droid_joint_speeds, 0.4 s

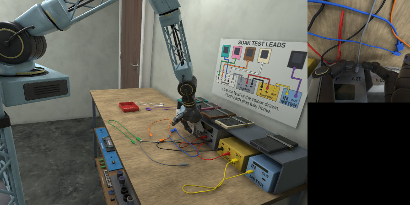R joints 41 53 7 104 26 7 -137, 671 -388 36, 31 -5 -95, 27 96 4, 13, tips 0 -19 158, 30 125 157, 0 17 160, -30 124 158. Torso joints 620. Base. Camera -139 -821 489, 71 63 -32, 68 -73 7

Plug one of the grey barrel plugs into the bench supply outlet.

[0.01, 0.01, 0.01, 0.00, 0.00, -0.01, 0.00, 0.98, 0.000, 0.013, -0.001, 0.000, 0.000, 0.000, 0.000, -0.013, 0.000, 0.000, 0.000, 0.000, 0.000, 0.000, 0.000, 0.000]
